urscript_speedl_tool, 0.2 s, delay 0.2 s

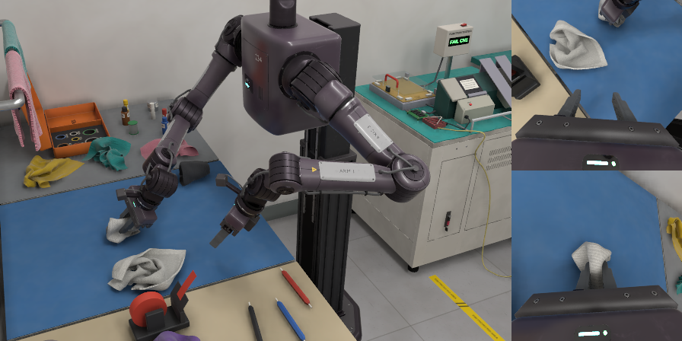R -379 928 1293, -63 77 15, -42 -50 76, 17. L -92 853 1148, -53 82 20, 35 0 94, 59. Base. Camera 1744, 0 50 86, 100 1 0

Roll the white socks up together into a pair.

speedl(in_tool([-0.098, 0.124, 0.014, -0.02, -0.04, 0.06]), a=5) # right
rq_move(221) # right
speedl(in_tool([0.002, 0.002, 0.000, 0.00, 0.00, 0.00]), a=5) # left
rq_move(118) # left
set_base([0.000, 0.000, 0.00])
